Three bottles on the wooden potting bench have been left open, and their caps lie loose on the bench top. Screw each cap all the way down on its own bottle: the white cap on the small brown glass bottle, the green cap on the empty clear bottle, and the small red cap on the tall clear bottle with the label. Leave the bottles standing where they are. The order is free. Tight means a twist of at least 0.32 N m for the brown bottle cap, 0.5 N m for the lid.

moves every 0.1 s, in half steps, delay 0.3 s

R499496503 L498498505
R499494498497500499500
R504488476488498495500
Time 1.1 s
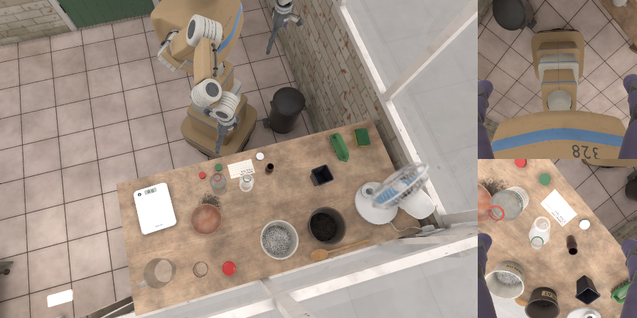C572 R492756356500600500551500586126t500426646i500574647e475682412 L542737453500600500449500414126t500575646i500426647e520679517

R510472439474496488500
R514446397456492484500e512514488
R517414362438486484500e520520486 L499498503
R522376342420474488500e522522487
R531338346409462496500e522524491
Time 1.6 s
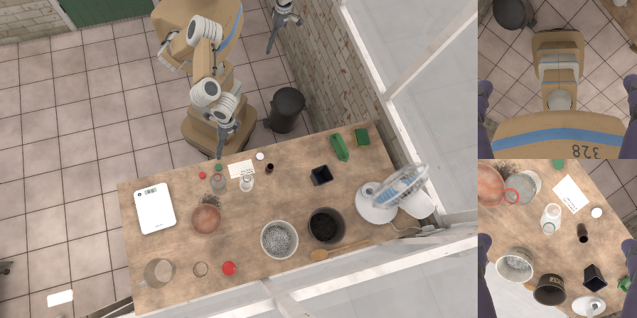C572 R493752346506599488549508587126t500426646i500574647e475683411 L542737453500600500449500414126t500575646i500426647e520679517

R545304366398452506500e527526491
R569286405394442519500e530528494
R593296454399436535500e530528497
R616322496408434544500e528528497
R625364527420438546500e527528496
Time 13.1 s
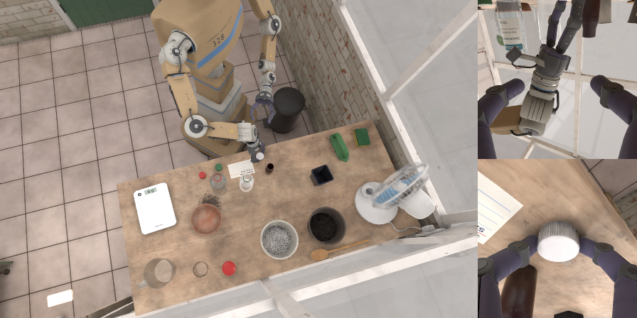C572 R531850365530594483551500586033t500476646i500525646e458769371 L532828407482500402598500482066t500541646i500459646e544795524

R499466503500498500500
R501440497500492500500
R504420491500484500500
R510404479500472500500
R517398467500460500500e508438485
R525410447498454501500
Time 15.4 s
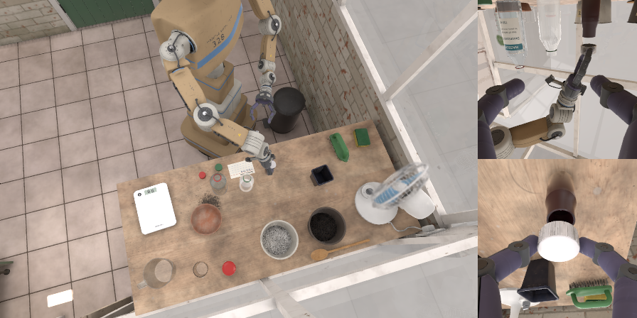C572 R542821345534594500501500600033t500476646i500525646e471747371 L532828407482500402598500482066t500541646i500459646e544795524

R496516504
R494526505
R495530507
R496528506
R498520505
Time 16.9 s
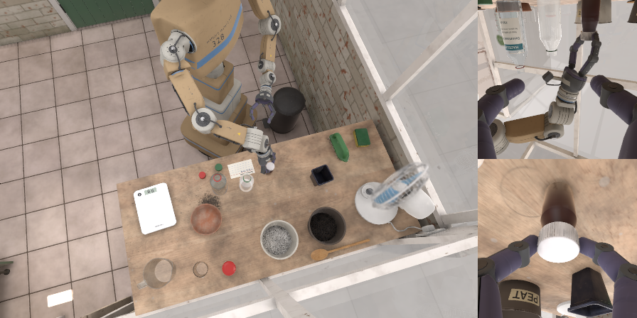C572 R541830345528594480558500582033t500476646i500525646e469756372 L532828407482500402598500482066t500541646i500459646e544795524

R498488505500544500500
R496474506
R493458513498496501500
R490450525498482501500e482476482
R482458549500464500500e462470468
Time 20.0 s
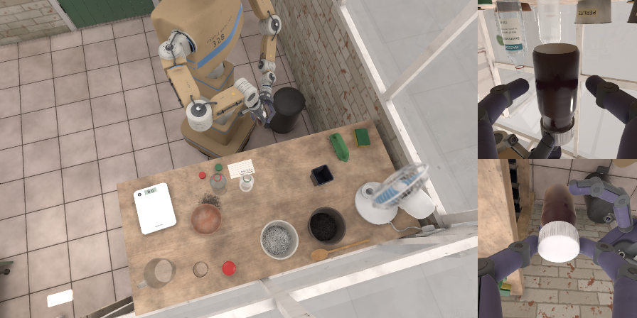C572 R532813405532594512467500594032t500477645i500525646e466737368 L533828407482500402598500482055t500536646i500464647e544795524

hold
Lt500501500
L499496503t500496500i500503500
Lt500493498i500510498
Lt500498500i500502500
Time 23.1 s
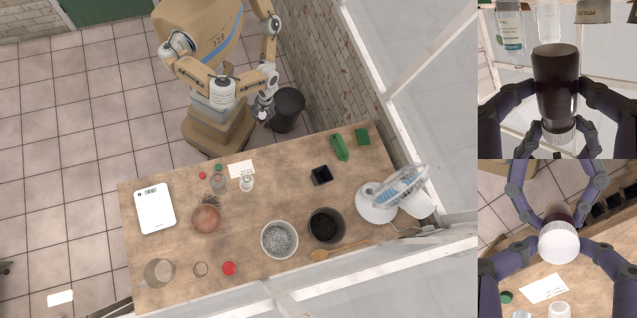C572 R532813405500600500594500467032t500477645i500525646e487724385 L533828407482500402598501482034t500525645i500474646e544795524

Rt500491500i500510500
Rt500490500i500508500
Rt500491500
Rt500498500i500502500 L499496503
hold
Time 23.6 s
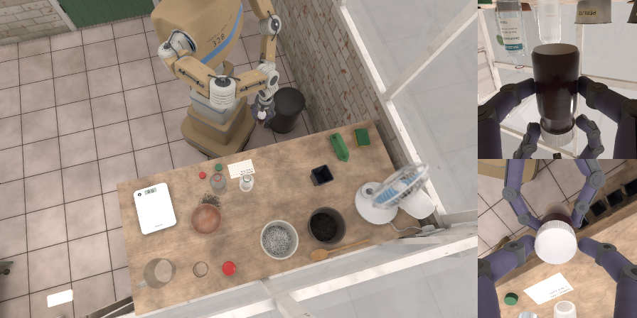C572 R532813406500600500594500465044t500470646i500530646e487724385 L532828407482500402598500482034t500525645i500474646e544795523

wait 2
R499498503500498500500e502494504
R499498503500476500500
R499496503500448500500
R497496504500420500500
R496496502500400500500
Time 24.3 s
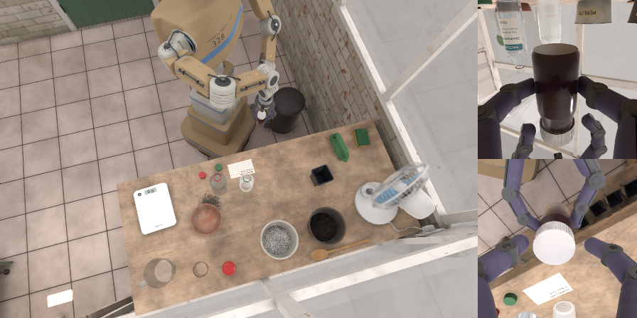C572 R532813405500600500594500467055t500463646i500535646e487723385 L532828407482500402598500482034t500525645i500474646e544795523

R499498503500388500500e504480512
R499498503500388500500
R497496504500386500500
R497496504500386500500
R497498504500384500500e505482515
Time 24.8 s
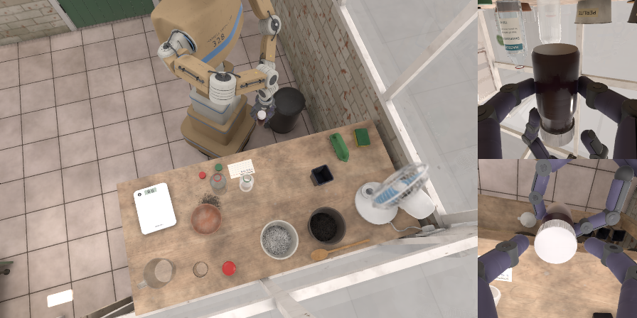C572 R532813405500600500589500546055t500463646i500535646e487720386 L532828407482500402598500482034t500525645i500474646e544795523

R499498503500384500500
R499496503499386498500e504494507
R497496504500388500500
R497498504500388500500e503504501
R499498503500386500500
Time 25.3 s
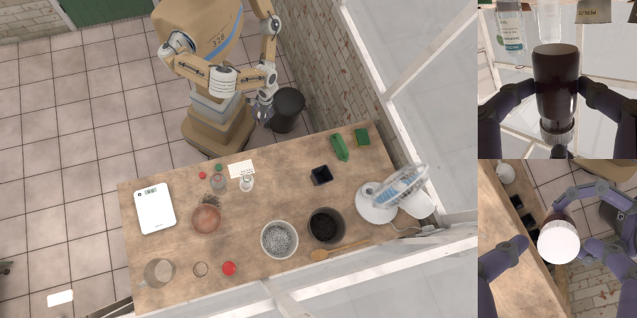C572 R532813406500600500506500600055t500463646i500535646e488715389 L532828407482500402598500482034t500525645i500474646e544795523

R499498503500386500500e503506501
R500496504500388500500
R497498504500384500500e502504499
R499496503499386498500
R498498501499388498500e502506499
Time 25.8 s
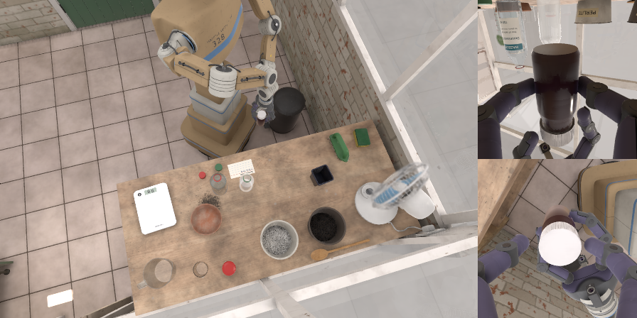C572 R532813406500600500418500557055t500463646i500535646e488714389 L532828407482500402598500482034t500525645i500474646e544795523

R497496504500386500500e503510496
R497498504500388500500
R499498503500386500500e504502503
R497498504500386500500
R497496504500384500500e502506499
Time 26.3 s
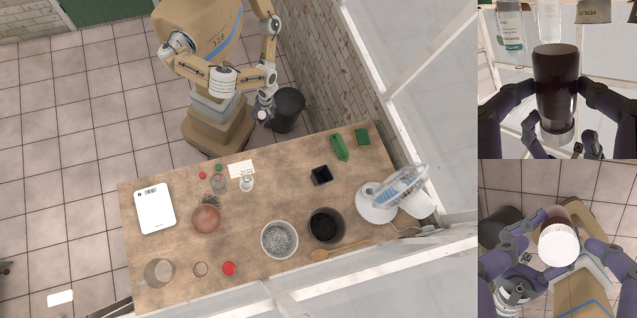C572 R532813406500600500405500468055t500463646i500535646e487715389 L532828407482500402598500482034t500525645i500474646e544795523

R499496503499386498500
R499498503500386500500
R499498503500396500500
R497498504500410500500
R497496504500444500500
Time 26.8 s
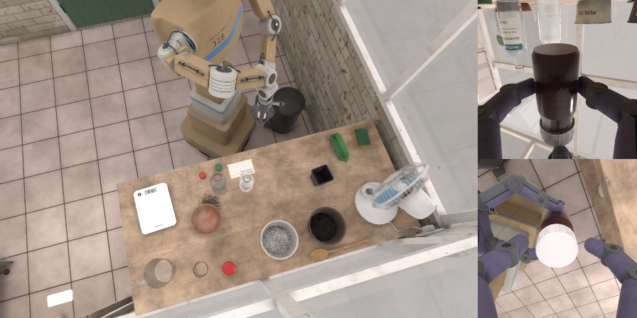C572 R532813406500600500488500401055t500463646i500535646e487714389 L532828407482500402598500482034t500525645i500474646e544795523

R499496503500476500500
hold
hold
hold
hold
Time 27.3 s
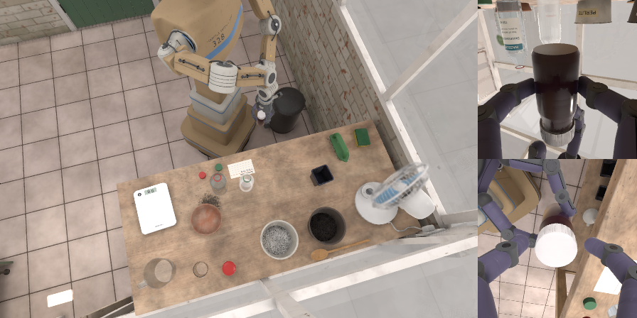C572 R532813406500600500542500409055t500463646i500535646e488712391 L532828407482500402598500482034t500525645i500474646e544795523

hold
R498498501
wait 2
R499496503
hold
Rt500502500i500497500
R496496504t500513498i500482497
R494496505t500505500i500495500
Rt500504500i500496500
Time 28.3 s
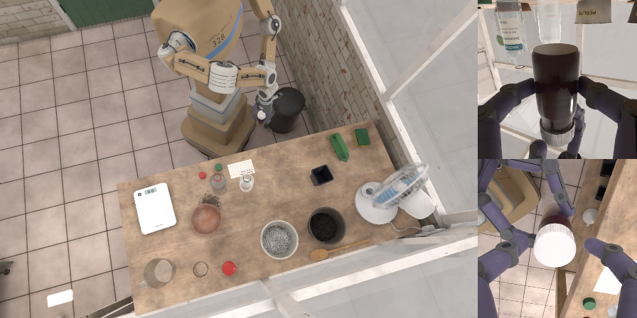C572 R532813406500600500541500409055t500463646i500535646e488712391 L532828407482500402598500482034t500525645i500474646e544795523

Rt500503500i500496500
Rt500517495i500475492
Rt500529488i500459480
Rt500533485i500455474
R497496504500510500500t500534484i500454473
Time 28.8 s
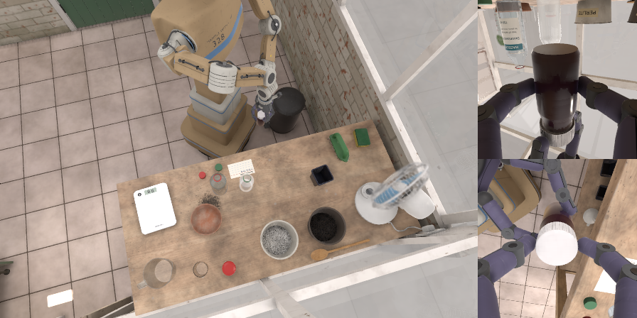C572 R532813406500600500541500409039t500471646i500526646e488711391 L532828407482500402598500482034t500525645i500474646e544795523

R497496504500538500500t500533485
R499498503500566500500
R499498503500592500500
R498496501500606500500
R498498501498612501500
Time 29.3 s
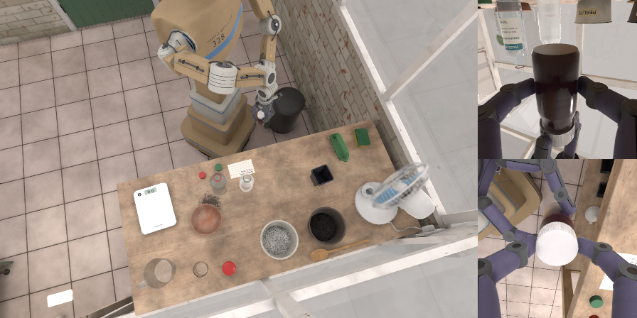C572 R532813406500600500531500405032t500475645i500524645e488712391 L532828407482500402598500482034t500525645i500474646e544795523

R499498503498614501500
R497498504498614501500
R496496502500612500500
R498498501500614500500
R498498501498616501500
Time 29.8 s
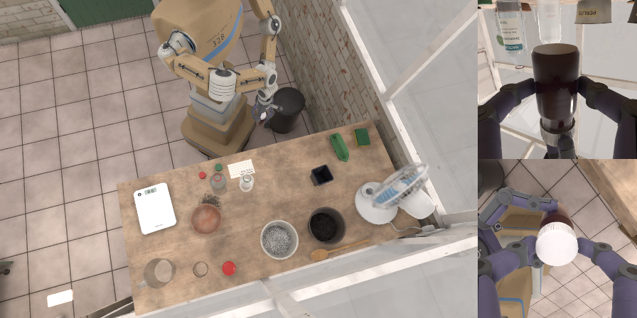C572 R532813406500600500442500419032t500475645i500524645e487717387 L533828407482500402598500482034t500525645i500474646e544795523

R499498503498616501500e504512500
R497498504498614501500e504504503
R497496504500614500500e504502504
R500496504500614500500
R499498503500612500500e504498504
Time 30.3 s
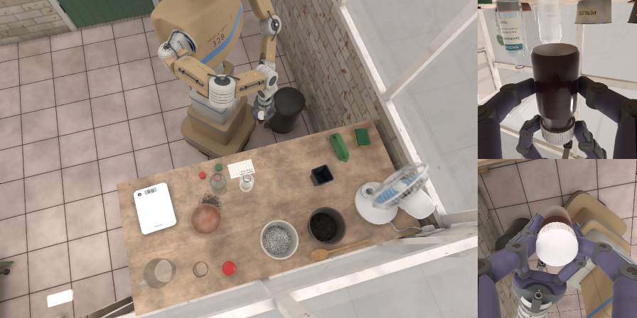C572 R532813406500600500400500507032t500475645i500524645e487722385 L532828407482500402598500482034t500525645i500474646e544795523

R499498503500614500500
R497496504500614500500e504498504
R497498504500616500500
R499498503500612500500e504502504
R498498501501612502500e504500504
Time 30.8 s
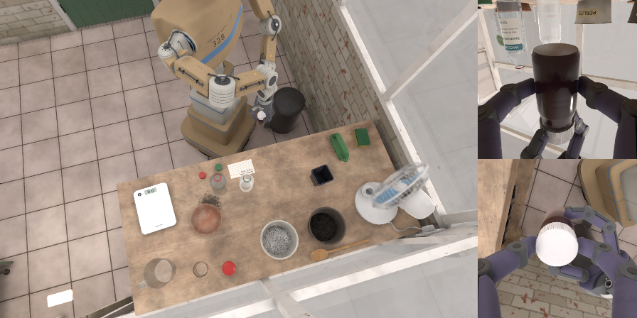C572 R532813406500600500455500589032t500475645i500524645e487723385 L532828407482500402598500482034t500525645i500474646e544795523

R498496501500616500500
R497496504498610501500e504500504
R496498502498596501500
R499496503500580500500
R499498503500554500500e503504501
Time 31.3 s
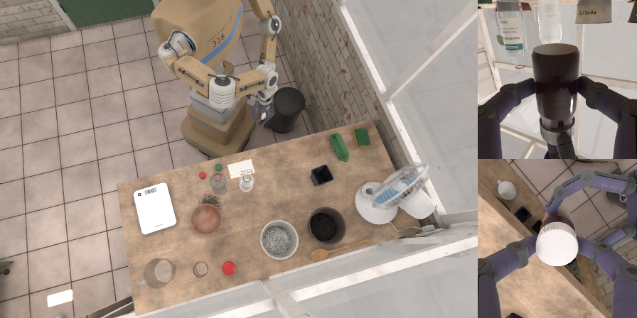C572 R532814406500600500554499584032t500475645i500524645e487723384 L532828407482500402598500482034t500525645i500474646e544795523

R496498502500532500500 Lt500465483i500545475
hold
R497496504499506503500 Li500544477
R497496504
hold
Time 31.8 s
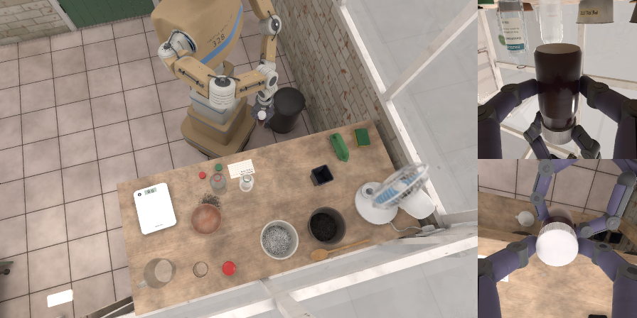C572 R532814406501600500592499539032t500475645i500524645e487723384 L532828407481500402598500481034t500526646i500476644e544795523

R496498502500506500500
R496496502500512500500
R496496502500516500500
hold
hold
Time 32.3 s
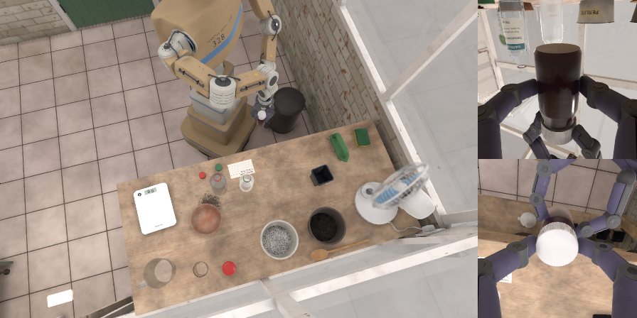C572 R532814406500600500593500537032t500475645i500524645e487724385 L532828407480500402598500480033t500526646i500476644e544795523

Rt500528488i500459478
Rt500512497i500481494 Lt500464482i500543478
Rt500499500i500500501
Rt500497500i500502500
Rt500496500i500504500
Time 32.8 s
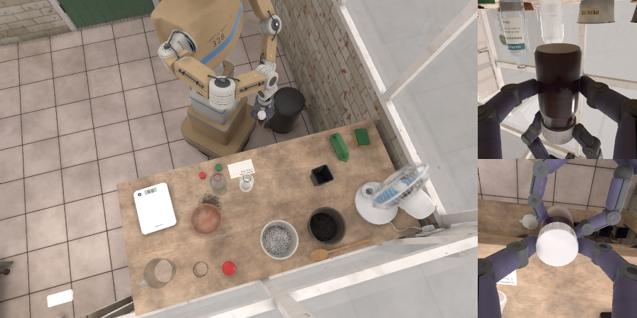C572 R532814406500600500595500531032t500475645i500524645e487724384 L532828407480500402598500480033t500526646i500476644e544795523

Rt500491500i500509500
Ri500511500 Li500546476
Rt500495501i500507501
Ri500503500
hold
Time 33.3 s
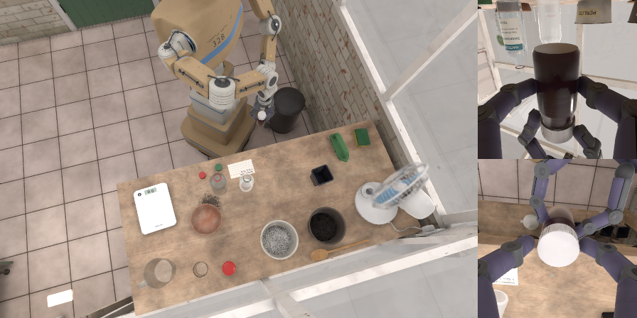C572 R532814406500600500595500530047t500467645i500531646e487724384 L533828407482500402598500482034t500525645i500474645e544795523

hold
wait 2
R498498505488482495500e509486513
R496498506474458488500
R493496508465436479500
R493498508462424472500
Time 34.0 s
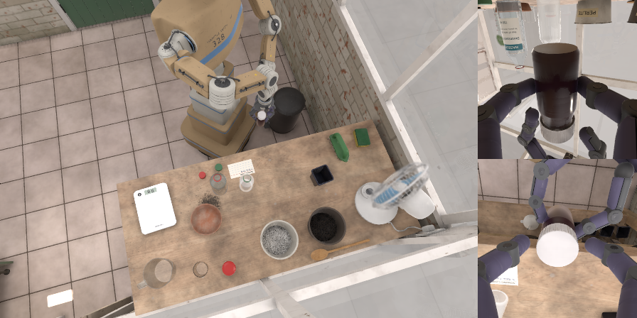C572 R532814406500600500595500531055t500464646i500536646e487724384 L532828407482500402598500482034t500525645i500474646e544795523

R494498505471442478500
R496498504485468487500
hold
R499498503497498499500
hold
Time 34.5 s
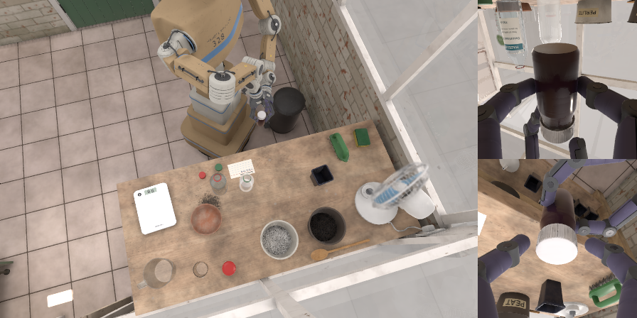C572 R531814406524595478567500574055t500464646i500536646e487719386 L532828407482500402598500482034t500525645i500474646e544795523

R497496504500500500500
hold
Rt500503500i500497500
R500498500t500507499i500491499
R501498497t500502500i500498500
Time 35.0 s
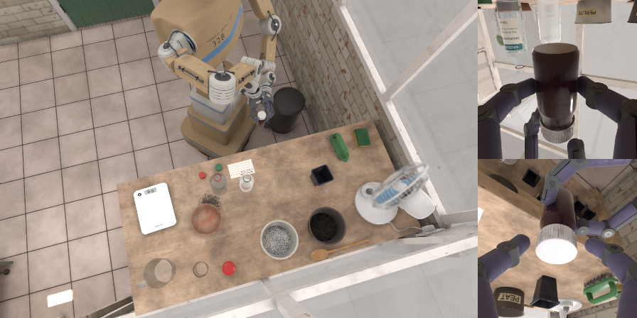C572 R531814406526594478565500576055t500464646i500536646e487719386 L532828407482500402598500482034t500525645i500474646e544795523

Rt500505500i500496500
Rt500504501i500496501
Rt500505500
Rt500505500i500496500
Rt500506500i500495500
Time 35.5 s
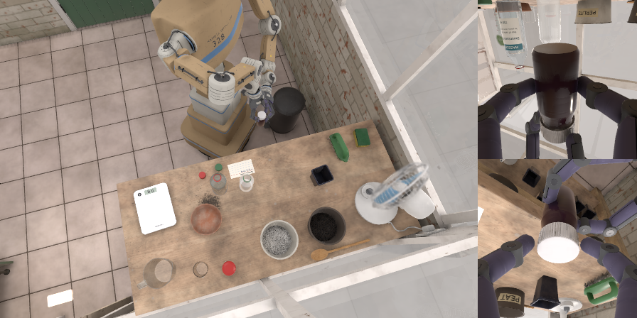C572 R531814406526594478565500576044t500470646i500531646e487720386 L532828407482500402598500482034t500525645i500474646e544795523

Rt500503499i500495499
Rt500516494i500475491
Rt500528487i500458479
Rt500534483i500452472 Lt500467483i500547474
R499496503
Ri500452472
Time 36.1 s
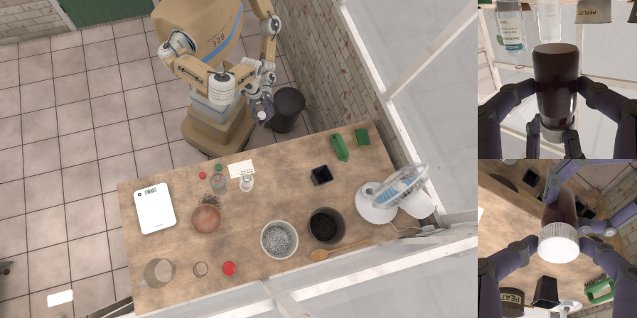C572 R531814406526594478565500576033t500476646i500526646e487720386 L532828407482500402598500482034t500525645i500474646e544795523

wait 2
Rt500521492i500468487
Rt500504499i500494499
Rt500498500i500501500
Rt500496500i500503500
Rt500492500i500507500
Rt500489500i500510500
Rt500492500i500507500
Ri500503500
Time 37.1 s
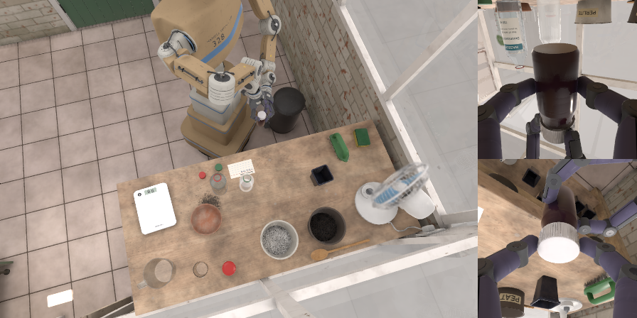C572 R531814406526594478565500576037t500474646i500528647e487720386 L532828407482500402598500482034t500525645i500474646e544795523

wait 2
R500498504i500498500
Rt500508499i500487498
Rt500504501i500495500
R499498503t500504500i500495500
Rt500504501i500497501
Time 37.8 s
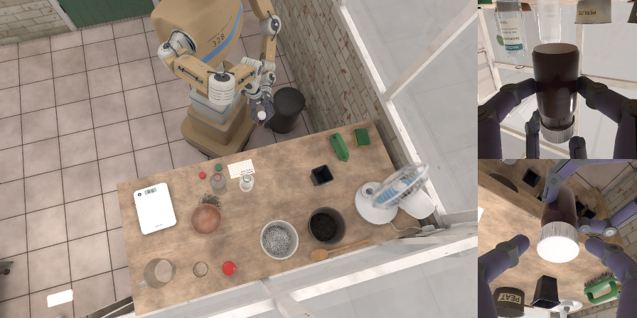C572 R532814406526594478565500576055t500464646i500535647e487720386 L532828407482500402598500482034t500525645i500474646e544795523

hold
Rt500505500i500495500
Rt500505500i500495500
Rt500507498i500490497
Rt500520493i500471488
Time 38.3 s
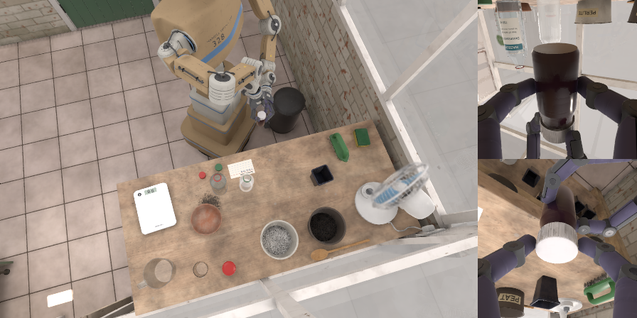C572 R532814406526594478565500576038t500472646i500527647e487720386 L532828407482500402598500482034t500525645i500474646e544795523

Rt500531485i500455475
Rt500534483i500453471
Rt500534483i500452471
Rt500533484
hold
hold
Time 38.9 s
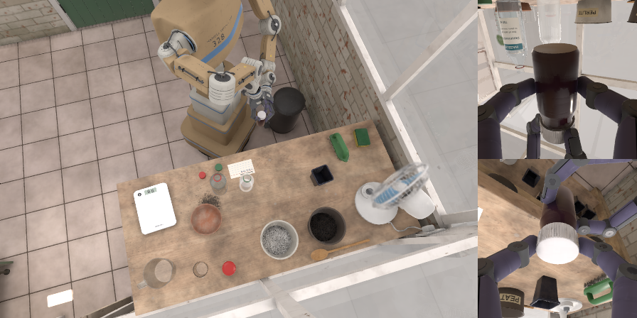C572 R532814406526594478565500576032t500476645i500524646e487720386 L532828407482500402598500482034t500525645i500474646e544795523

Rt500518494i500473490
Rt500501500i500499500
Rt500498500i500502500
Rt500496500i500503500
Rt500490500i500509500
Rt500489500i500510500
Rt500494500i500507500
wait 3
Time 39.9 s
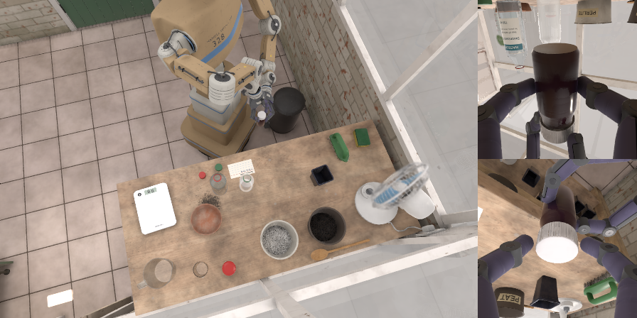C572 R532814406526594478565500576050t500466646i500533647e487720386 L532828407482500402598500482034t500525645i500474646e544795523

Rt500503500i500495499
R499498503t500515497i500478495
Rt500505500i500492499
Rt500518496i500476493
Rt500503500i500496500
Rt500516495i500477492
Rt500528489i500461481
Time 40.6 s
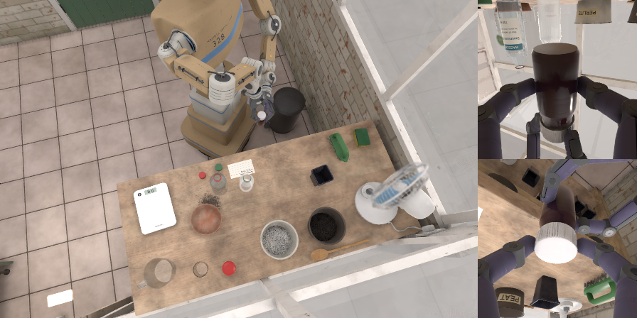C572 R532814406526594478565500576036t500472645i500525645e487720386 L532828407482500402598500482034t500525645i500474646e544795523

Rt500532485i500456475
Rt500533484i500455474
hold
Rt500532485
hold
hold
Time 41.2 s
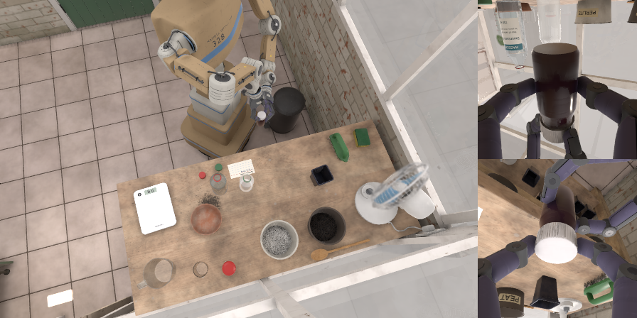C572 R532814406526594478565500576032t500475645i500523645e487720386 L532828407482500402598500482034t500525645i500474646e544795523

Lt500482494i500527491
Lt500501500i500501500
Lt500502500i500498500
Lt500504500i500496500
Lt500507500i500493500
Lt500508500i500493500
Li500495500
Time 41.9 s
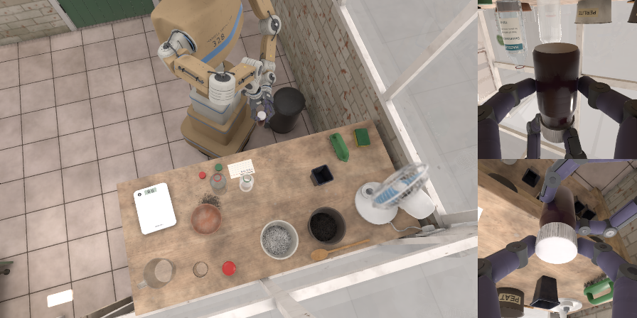C572 R532814406526594478565500576032t500475645i500523645e487720386 L532828407482500402598500482039t500528645i500472646e544795523

Lt500502501
R497496495 Lt500506501i500494501
R496498482
R492498462 Lt500505500i500495500
R486500436
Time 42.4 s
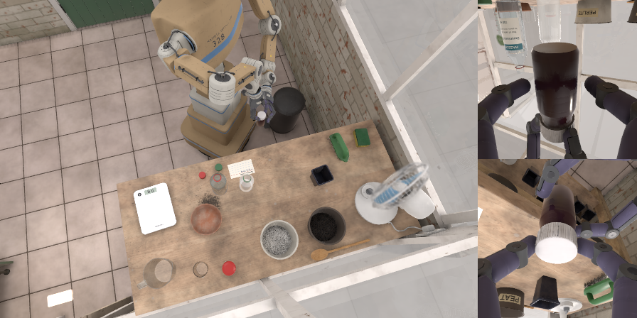C572 R532814406526594478565500576032t500475645i500523645e487720386 L532828407482500402598500482054t500536646i500465646e544795523

R487502406e440508452
R493506383e433512451
R507508374e446518462
R523512370e463532471
R536516375e488542484
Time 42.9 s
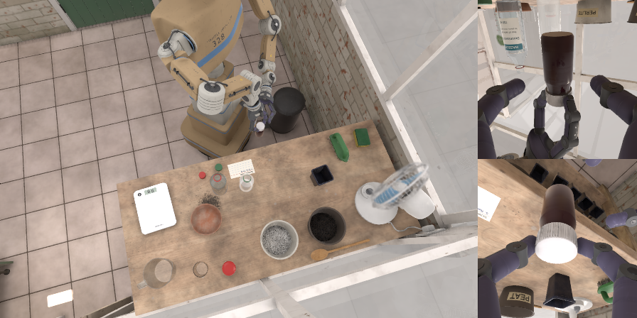C572 R530815388526594478565500576032t500475645i500523645e477721377 L532828407482500402598500482065t500541646i500459646e544795523

R541522386
R537530404
R530538425
R520538454
R510538479
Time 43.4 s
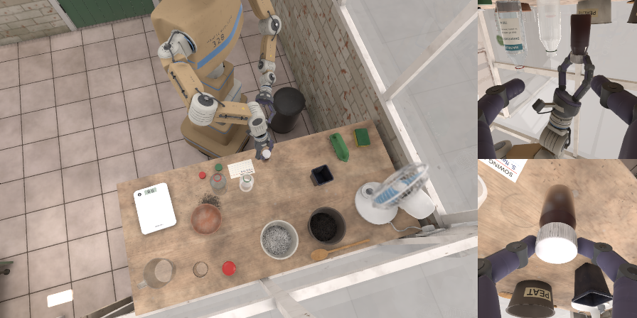C572 R537821355525594479565500576032t500475645i500523645e470729371 L532828407482500402598500482065t500541646i500459646e544795524

R505528497
R502514504
R500502504t500517494i500475490
Rt500501500i500499500
Rt500498500i500502500
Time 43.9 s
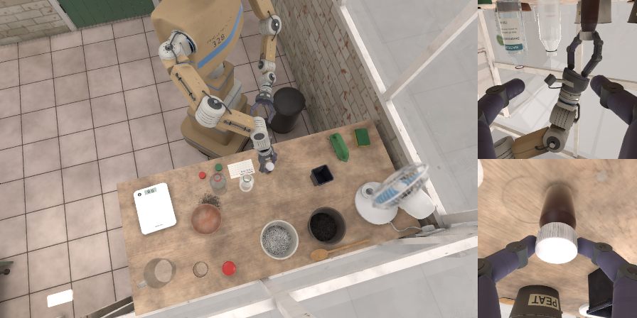C572 R541830346525594478565500576032t500475645i500523645e475738373 L532828407482500402598500482065t500541646i500459646e544795524

Rt500496500i500503500
Rt500490500i500510500
Rt500489501i500512501
Rt500493501i500509501
Rt500498501i500504501
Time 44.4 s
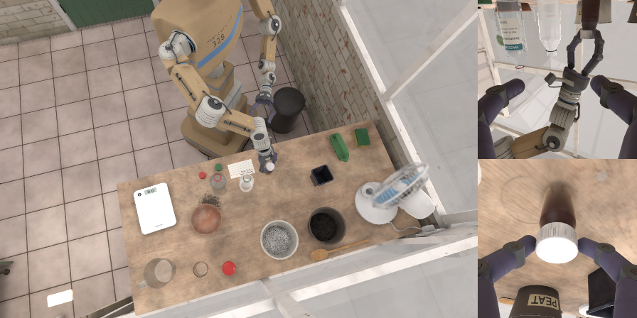C572 R541831346526594478565500576039t500471645i500527645e475738373 L532828407482500402598500482065t500541646i500459646e544795524

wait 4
L500498504
hold
hold
hold
R499492503 L497492504
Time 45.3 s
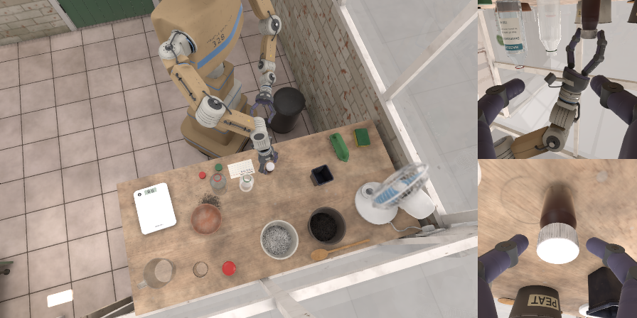C572 R541831346526594478565500576058t500463646i500537647e475738373 L533828407482500402598500482065t500541646i500459646e544795524

R499480503e500504500 L497480504e496486500
R500464504e495500498 L499464503e490474503
R497452504e495490498 L499450503e491464504
R496444504e495482498 L498442505e499462507
R497444504e498476501 L500444504e498460505
R499450503e502476504 L500452504e494460501
